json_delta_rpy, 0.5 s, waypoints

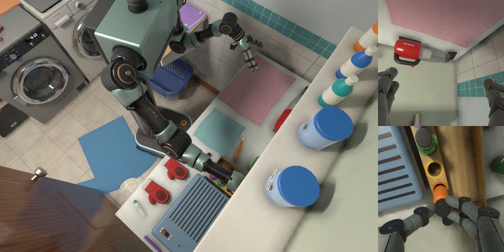R 637 -413 984, 11 1 -99, 52 85 6, 13, tips 0 -15 144, 12 15 146, -12 16 146. L 520 240 1147, 76 0 -64, -1 100 0, 126, tips 0 75 145, 12 -74 147, -12 -74 147. Base. Camera 433 -559 2033, -12 35 -93, 94 33 0

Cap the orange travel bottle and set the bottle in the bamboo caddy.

{"right": {"position": {"x": -2.0, "y": 0.9, "z": -2.9}, "rotation": {"roll": -0.1, "pitch": 0.0, "yaw": 0.0}, "grip": 0.00, "thumb": {"thumb_x": 0.0, "thumb_y": 16.3, "thumb_z": -7.3}, "index": {"index_x": 0.0, "index_y": -11.9, "index_z": -4.5}, "middle": {"middle_x": 0.0, "middle_y": -14.7, "middle_z": -5.7}}, "left": {"position": {"x": -0.1, "y": 0.9, "z": -0.1}}, "base": {"forward": -0.2, "left": -0.4, "turn_left": 0.0}}
